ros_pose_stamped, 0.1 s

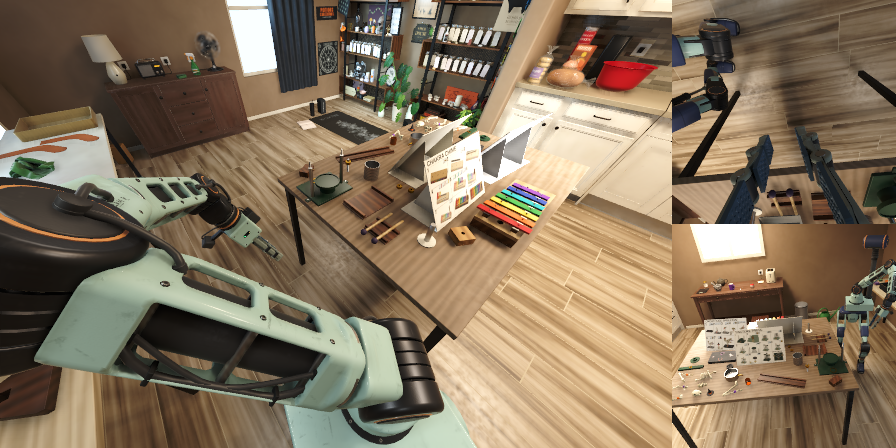R 459 102 946, 2 -39 -92, 94 32 -11, 34. Base. Camera -7 102 1493, 64 -29 -71, -42 -91 0
pose: {position: {x: 0.4592, y: 0.1023, z: 0.9459}, orientation: {x: 0.562, y: 0.803, z: -0.156, w: 0.121}}
gripper: {position: 0.0341}
base: {forward: 0.0000, left: 0.0000, turn_left: 0.000}

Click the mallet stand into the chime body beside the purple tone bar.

pose: {position: {x: 0.4593, y: 0.1021, z: 0.9457}, orientation: {x: 0.562, y: 0.803, z: -0.157, w: 0.121}}
base: {forward: 0.0598, left: 0.0190, turn_left: -0.062}
